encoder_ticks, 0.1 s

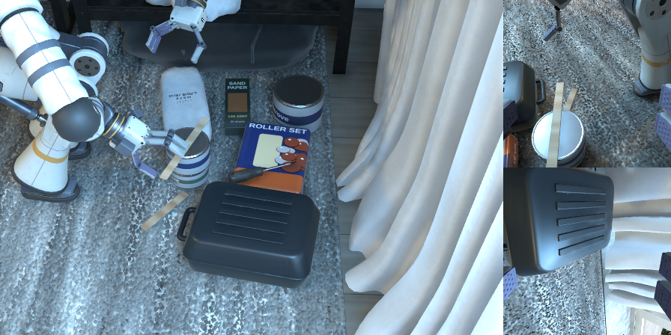R joints 91 45 53 117 -23 87 39, 384 -231 290, 77 -13 -62, 62 -11 78, 120. L joints 131 27 19 87 28 -51 19, 355 99 360, -34 -80 -50, -91 41 -2, 120. Torso joints 135. Camera 607 -1344 1471, -2 68 -73, 100 3 1
3078,2559,2648,3377,1782,3039,2495,120,3542,2351,2266,3040,2363,1464,2265,120,135

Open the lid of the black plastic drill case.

3095,2564,2642,3396,1774,3056,2493,120,3574,2365,2267,3074,2356,1482,2262,120,111
